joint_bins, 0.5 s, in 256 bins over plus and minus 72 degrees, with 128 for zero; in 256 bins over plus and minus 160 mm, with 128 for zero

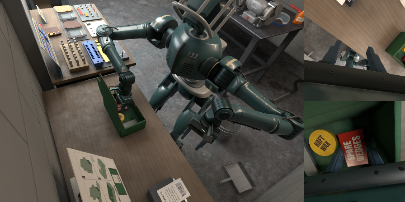R joints 85 31 -101 112 -109 80 -85, 424 -90 799, 18 -4 -98, -19 -98 0, 51. L joints 118 86 -100 129 -84 88 -120, 364 329 972, 26 -8 -96, 25 -96 15, 60. Torso joints 311. Base. Camera 788 443 1647, -49 -42 -77, -75 64 13

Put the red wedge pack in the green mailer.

128 128 128 128 128 128 128 152 128 128 128 128 128 128 128 140 128 128 128 128
